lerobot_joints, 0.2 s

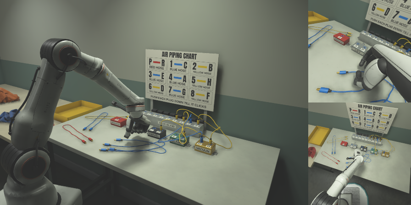R joints 28 19 114 -108 -35 125, 635 -145 36, 6 33 -94, 99 -17 0, 9, tips 24 45 155, 25 89 157, 9 61 105, -14 57 94, -30 55 85. Torso joints 471. Base. Camera -461 -540 596, 93 22 -30, 24 -97 1
{"j1.pos": 28.2, "j2.pos": 18.9, "j3.pos": 113.6, "j4.pos": -107.7, "j5.pos": -34.6, "j6.pos": 124.9, "grip.pos": 6, "thumb_x.pos": 24.4, "thumb_y.pos": 44.9, "thumb_z.pos": 154.6, "index_x.pos": 24.7, "index_y.pos": 88.9, "index_z.pos": 157.0, "middle_x.pos": 8.8, "middle_y.pos": 61.2, "middle_z.pos": 105.3, "ring_x.pos": -14.3, "ring_y.pos": 57.1, "ring_z.pos": 93.8, "little_x.pos": -30.1, "little_y.pos": 55.3, "little_z.pos": 84.8, "t1.pos": 471.1, "forward.pos": 0.0, "left.pos": 0.0, "turn_left.pos": 0.0}

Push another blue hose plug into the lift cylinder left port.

{"j1.pos": 29.3, "j2.pos": 21.4, "j3.pos": 111.1, "j4.pos": -105.4, "j5.pos": -42.5, "j6.pos": 123.2, "grip.pos": 7, "thumb_x.pos": 23.7, "thumb_y.pos": 44.6, "thumb_z.pos": 154.8, "index_x.pos": 24.5, "index_y.pos": 88.4, "index_z.pos": 156.8, "middle_x.pos": 8.6, "middle_y.pos": 61.5, "middle_z.pos": 105.8, "ring_x.pos": -14.4, "ring_y.pos": 57.1, "ring_z.pos": 93.8, "little_x.pos": -29.7, "little_y.pos": 55.3, "little_z.pos": 84.8, "t1.pos": 471.1, "forward.pos": 0.1, "left.pos": 0.0, "turn_left.pos": 0.0}
